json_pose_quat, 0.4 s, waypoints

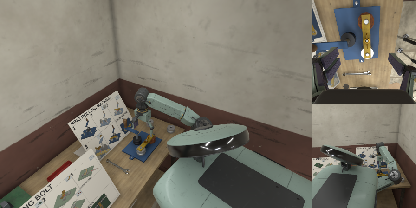R 633 -188 1012, 0 0 -100, -99 -13 0, 109. Base. Camera -46 448 1843, 55 -61 -57, -74 -67 0
{"arm": {"position": [0.633, -0.188, 1.012], "rotation": [0.000, 0.753, -0.658, 0.001], "gripper": 0.109}, "base": [0.000, 0.000, 0.000]}

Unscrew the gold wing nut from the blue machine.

{"arm": {"position": [0.622, -0.200, 0.980], "rotation": [0.002, 0.772, -0.635, 0.002], "gripper": 0.052}}
